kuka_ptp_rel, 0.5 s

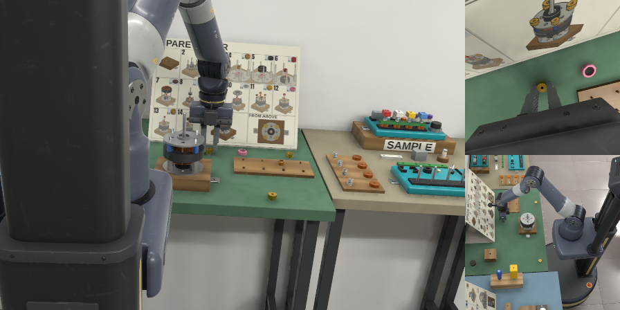R joints 23 54 86 0 41 -21, 495 -186 18, 0 0 -100, -4 -100 0, 19. Torso joints 521. Base. Camera -681 -148 491, 92 -8 -38, -6 -100 7

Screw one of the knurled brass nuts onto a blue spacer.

PTP_REL {A1 -1.08, A2 -6.32, A3 2.12, A4 0.02, A5 4.31, A6 -18.76}
GRIP(0.1)
